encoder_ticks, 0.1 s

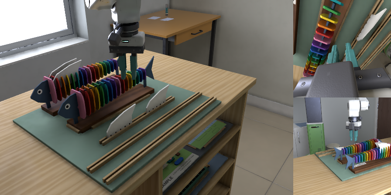R joints -82 77 111 81 -79 -68 30, 716 307 934, 1 0 -100, -55 -84 -1, 20. Torso joints 583. Camera 25 604 1259, 78 -40 -48, -47 -88 -2
1114,2923,3306,2967,1146,1277,2391,20,583

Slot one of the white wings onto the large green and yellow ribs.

1056,2937,3325,2989,1138,1292,2536,20,582
